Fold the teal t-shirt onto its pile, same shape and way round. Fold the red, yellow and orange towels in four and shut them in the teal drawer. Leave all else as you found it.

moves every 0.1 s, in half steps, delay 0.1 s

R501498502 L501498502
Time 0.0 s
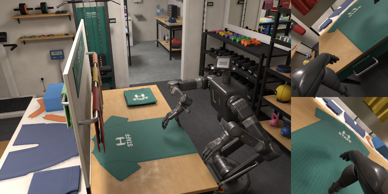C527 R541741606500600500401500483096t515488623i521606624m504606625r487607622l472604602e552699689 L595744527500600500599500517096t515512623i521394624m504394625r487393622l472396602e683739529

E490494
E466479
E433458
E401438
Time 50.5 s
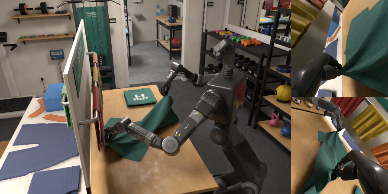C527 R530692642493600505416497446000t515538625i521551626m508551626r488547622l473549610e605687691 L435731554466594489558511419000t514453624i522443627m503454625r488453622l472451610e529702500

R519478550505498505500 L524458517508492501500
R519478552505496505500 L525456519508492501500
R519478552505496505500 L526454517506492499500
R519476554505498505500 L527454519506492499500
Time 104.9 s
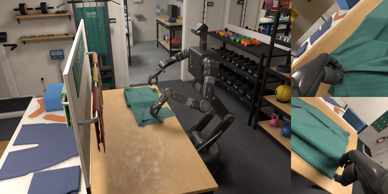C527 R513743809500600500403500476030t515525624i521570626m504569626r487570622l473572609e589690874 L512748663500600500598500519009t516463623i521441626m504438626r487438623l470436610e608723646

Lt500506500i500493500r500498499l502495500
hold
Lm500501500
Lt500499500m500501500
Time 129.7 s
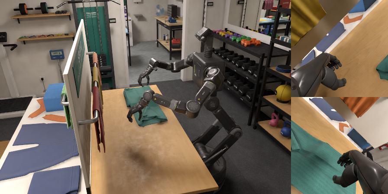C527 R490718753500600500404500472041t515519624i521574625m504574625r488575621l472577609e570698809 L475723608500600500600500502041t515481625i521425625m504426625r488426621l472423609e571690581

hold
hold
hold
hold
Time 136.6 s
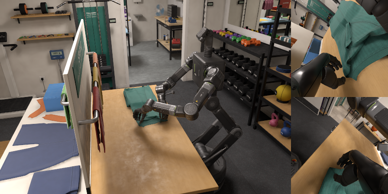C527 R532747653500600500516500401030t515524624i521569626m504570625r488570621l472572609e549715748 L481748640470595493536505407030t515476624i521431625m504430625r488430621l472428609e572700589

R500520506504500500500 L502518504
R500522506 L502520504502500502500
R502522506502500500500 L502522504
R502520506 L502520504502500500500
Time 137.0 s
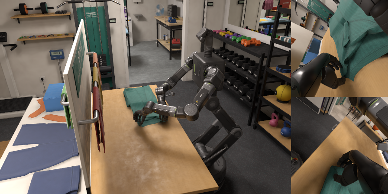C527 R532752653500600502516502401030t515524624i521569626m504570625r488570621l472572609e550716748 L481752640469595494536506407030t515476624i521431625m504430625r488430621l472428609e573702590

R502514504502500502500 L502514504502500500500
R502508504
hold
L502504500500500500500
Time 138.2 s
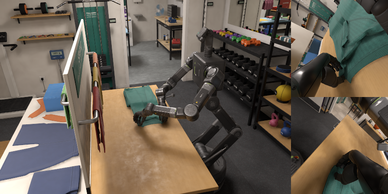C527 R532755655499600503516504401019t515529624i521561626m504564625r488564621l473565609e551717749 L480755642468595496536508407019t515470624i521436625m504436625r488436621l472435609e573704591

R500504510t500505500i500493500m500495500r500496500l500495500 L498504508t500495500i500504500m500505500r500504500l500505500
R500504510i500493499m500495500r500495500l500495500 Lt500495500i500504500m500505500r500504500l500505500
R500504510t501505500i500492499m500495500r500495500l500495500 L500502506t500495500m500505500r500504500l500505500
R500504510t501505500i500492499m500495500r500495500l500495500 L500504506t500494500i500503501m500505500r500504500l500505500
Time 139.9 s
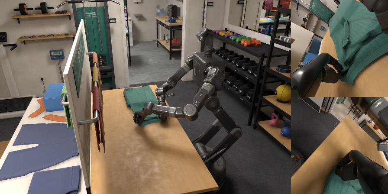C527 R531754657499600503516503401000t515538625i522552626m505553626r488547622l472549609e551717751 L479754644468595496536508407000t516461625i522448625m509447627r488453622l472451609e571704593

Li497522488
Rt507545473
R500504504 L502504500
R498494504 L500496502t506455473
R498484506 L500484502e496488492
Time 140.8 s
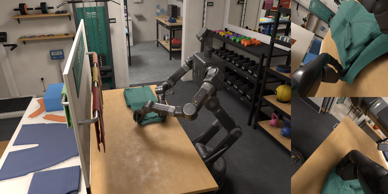C527 R531750658499600503516503401000t514539624i521553626m502552626r488547622l472549609e550715752 L479750645469595496536508407000t515461625i522448625m509447627r488453622l472451609e570702591

R498456514 L498456514
R498454514 L498456516
R500454516 L498454516
R498454518 L496452518
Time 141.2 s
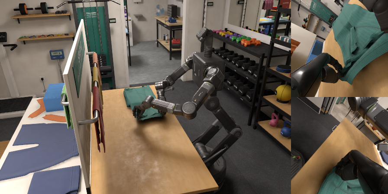C527 R530741661499600503515503401000t514539624i521553626m502552626r488547622l472549609e547713753 L479741647469595496536508407000t515461625i522448625m509447627r488453622l472451609e568699591

R498454520 L496452522
R496452522 L497454524
R497452524 L495454526
R495454526 L495452526
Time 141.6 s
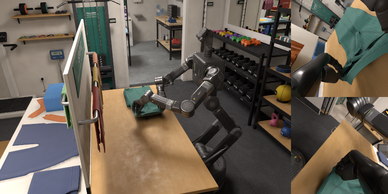C527 R530732664499600503516503401000t514539624i521553626m502552626r488547622l472549609e544709756 L478732651469595496536508407000t515461625i522448625m509447627r488453622l472451609e565696592

R495456530 L495454530
R495458530 L495458530
R495460532 L493460530
R493462532 L493462532
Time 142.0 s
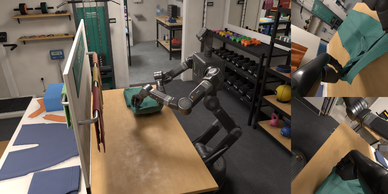C527 R528723670499600503516503401000t514540624i521553626m502552626r488547622l472549609e542706759 L476723657469595496536508407000t515461625i522448625m509447627r488453622l472451609e561692594

R495466530 L495464532
R495468530 L495468530
R495470528 L495470528
R495474528 L495474526
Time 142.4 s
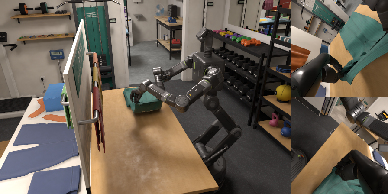C527 R527716676499600503515503401000t514540624i521553626m502552626r488547622l472549609e541702763 L474716663469595496536508407000t515461625i522448625m509447627r488453622l472451609e557689598

R497478524 L497476524
R496482520 L498482520
R498488512 L500488512
L500494504
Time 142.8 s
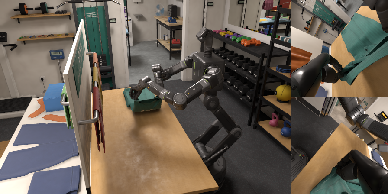C527 R525711682499600503516503401000t514542624i522552626m503548625r488547622l472549609e540700767 L473711668469595496536508407000t515461625i522448625m509447627r488453622l472451609e554687602

hold
hold
hold
hold
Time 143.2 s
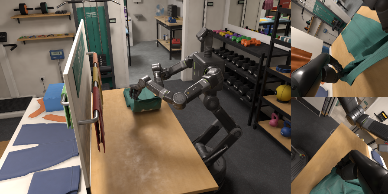C527 R525711682499600503516503401000t514542624i522552626m503548625r488547622l472549609e540700767 L473711668469595496536508407000t515461625i522448625m509447627r488453622l472451609e553687602

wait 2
R504500500 L502498498
hold
R502498500
hold
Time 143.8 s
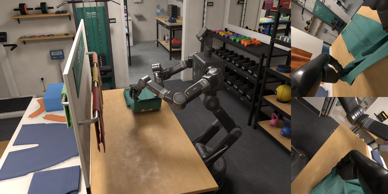C527 R525711682499600503516503401000t514542624i522552626m503548625r488547622l472549609e540700767 L473711668469595496536508407000t515461625i522448625m509447627r488453622l472451609e553687602

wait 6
B501496500
B502488500
B503478500
B504469500
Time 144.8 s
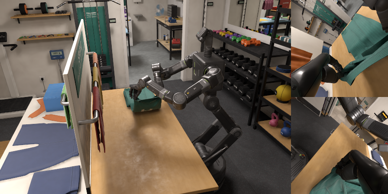C527 R525711683499600504516504401000t514542624i522552626m503548625r488547622l472549609e539700769 L472711669469595496536508407000t515461625i522448625m509447627r488453622l472451609e553687604

B505461500
B506453500
B507448500
B508443500
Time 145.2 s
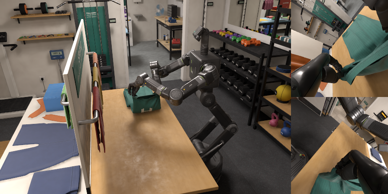C527 R520711700499600503516503401000t514542624i522552626m503548625r488547622l472549609e535700786 L468711687469595496536508407000t515461625i522448625m509447627r488453622l472451609e548686621

B508439499
B509436499
B509436500
B509437500
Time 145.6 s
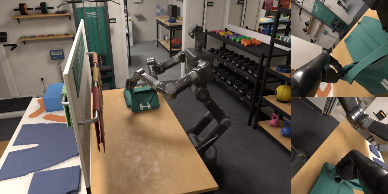C527 R513711726499600503515504401000t514542624i522552626m503548625r488547622l472549609e528700811 L461711712469595496536508407000t515461625i522448625m509447627r488453622l472451609e542687647

B508439500
B507444500
L504496496 B507447500
B507453500
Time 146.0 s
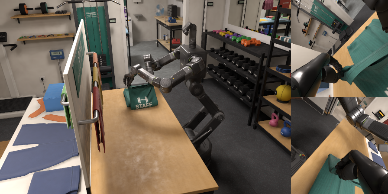C527 R506711753499600503515503401000t514542624i522552626m503548625r488547622l472549609e521700837 L454711739469595496536507407000t515461625i522448625m509447627r488453622l472451609e535687673

B505461500
B504469500
B503478500
B502487500
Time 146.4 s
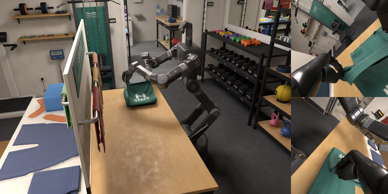C527 R502711771499600503515503401000t514542624i522552626m503548625r488547622l472549609e517700855 L449711757469595495536507407000t515461625i522448625m509447627r488453622l472451609e530687690

hold
hold
hold
hold
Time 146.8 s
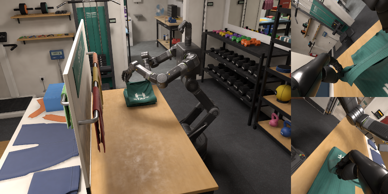C527 R501711773499600503515503401000t514542624i522552626m503548625r488547622l472549609e516700858 L449711759469595496536508407000t515461625i522448625m509447627r488453622l472451609e529687693

hold
hold
hold
hold
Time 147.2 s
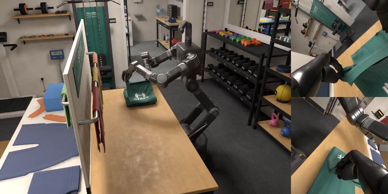C527 R501711773499600503515503401000t514542624i522552626m503548625r488547622l472549609e516700858 L449711760469595496536508407000t515461625i522448625m509447627r488453622l472451609e529686693

R500502508496500500500 L500500508498500500500
R498506518494500498500 L498504518496500500500
R497508528490500498500 L497508526494500498500
R497510532488500498500 L497510530492500498500
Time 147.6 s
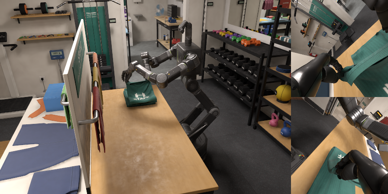C527 R501711775500600501515501401000t514542624i522552626m503548625r488547622l472549609e517701860 L448711761469595495536506407000t515461625i522448625m509447627r488453622l472451609e528686695

R495514534488500498500 L495510532492500500500
R495516534488500498500 L495512534492500500500
R495518534486500496500 L495516532490500498500
R493520534484500496500 L495518534490500498500
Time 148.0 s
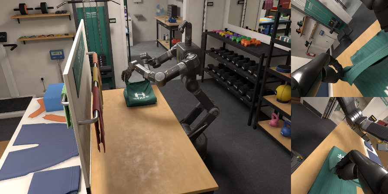C527 R499714781501600492515492401000t514542624i522552626m503548625r488547622l472549609e523704868 L447714767470595489536501407000t515461625i522448625m509447627r488453622l472451609e525686701

R493522534484500496500 L495520534490500498500
R495524534484500496500 L495522534490500498500
R495528534484500496500 L495524532488500498500
R495528530484500498500 L495524530488500500500
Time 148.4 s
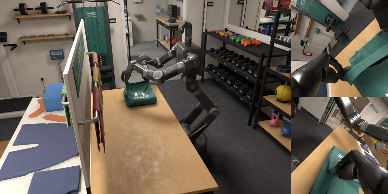C527 R498719788504598480515480403000t514542624i522552626m503548625r488547622l472549609e531708877 L445719774472594482536493407000t515461625i522448625m509447627r488453622l472451609e522685709

R497528528484500498500 L497526528488500500500
R497530526484500496500 L497528526488500500500
R497530522484500496500 L497530524488500500500
R496532520484500496500 L499530522488500500500
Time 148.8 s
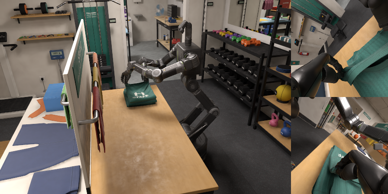C527 R496726794506595468514468406000t514542624i522552626m503548625r488547622l472549609e539712882 L444725780472592473536484408000t515461625i522448625m509447627r488453622l472451609e520684718

R498530518486500498500 L498530520488500500500
R498530516488500498500 L498530518490502500500e495490532
R498526514488500498500 L500528514490502500500e493482526
R500524510488500498500 L500524510490500502500e495482524
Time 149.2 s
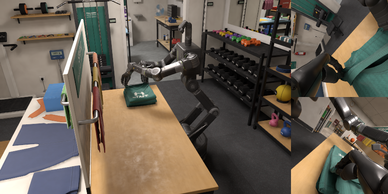C527 R495732798508591458513458410000t514542624i522552626m503548625r488547622l472549609e545715883 L443732785473590466535476409000t516461625i522448625m509447627r488453622l472451609e519683726

R500522508490500498500 L500520510492500502500e497488526
R500520506492500498500 L500518506494500500500e499492522
L500510504
hold
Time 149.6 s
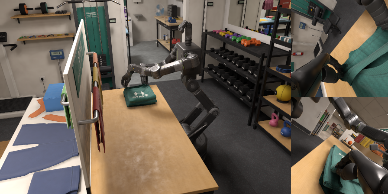C527 R495737800509587451513450414000t514542624i522552626m503548625r488547622l472549609e549717883 L443737787472587460535470411000t516461625i522448625m509447627r488453622l472451609e518680731

hold
R502498498
hold
hold
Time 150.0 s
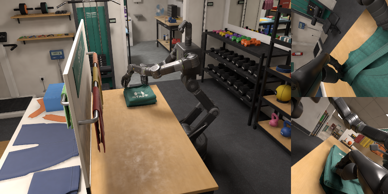C527 R495738800509587451513450414000t514542624i522552626m503548625r488547622l472549609e549718883 L442738787472587460535470411000t516461625i522448625m509447627r488453622l472451609e518680732

hold
R502498498
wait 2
R502496498504500500500t507537478i497475487m502492495r499502500l500502500 L502498500502500500500t505460477i498519490m496514492r500498500l500498500
R502496500508500502500t504517491i498491495m501503498r499508500l498508501 L502498500506500502500t502480490i499505496m496503496r499491501l499493501e498496492
R502496500510500504500t502492500i499511500m500513500r499518501l499518501 L502496500508500502500t500506499i500489500m496490499r499479502l499482501e498494486
R502498500512500502500t501482501i500516500m501516501r499520500l500520500 L502494500508500502500t500516500i500486501m497486499r500484500l500481500e498494486
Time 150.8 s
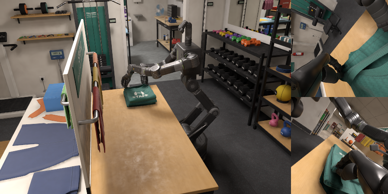C527 R495738800509588454513453413000t514543623i521555626m503551624r487551622l471554610e548717883 L442738787472588462535473410000t515460624i521446625m506445626r487448622l472447610e518680731

R502498502514500502500t501478502i500517499m501518501r501514500l501514499 L502496502510500502500t501519501i500483501m498484500r501491499e498496486
R500496504516500504500t500485501i500510499m501511501r501507499l501507499 L502496502512500502500t500514501i500490501m499491500r501494499l501493499
R502496502516500504500t500495500i500502499m500505500 L500498502512500502500t500504500i500497500l501496499
R502496500516500504500 L502498502512500502500m500501500
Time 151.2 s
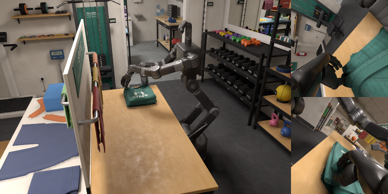C527 R495738801507593464514463408033t515523624i521571625m504570625r487569622l472571609e546715884 L442738788471590468536480409033t515477624i521429626m504430625r488433622l472430609e518679727

R502494502516500504500t500501500r500501500 L502496504512500504500l500499500
R502496502516500504500 L502496502512500504500
R500496502516500504500 L500498502510500502500
R502496502514500502500 L502498502510500502500
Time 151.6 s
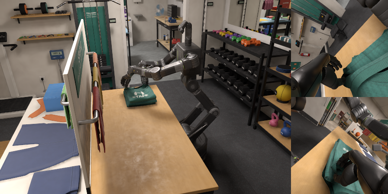C527 R494738802505597475514474404031t515524624i521569625m504570625r487570621l472571609e543713885 L442738790469592476536488407031t515476624i521430626m504431625r488430622l472428609e519681724

R502496500512500502500 L502498500508500502500
R502498500510500502500 L502498500506500502500
hold
hold
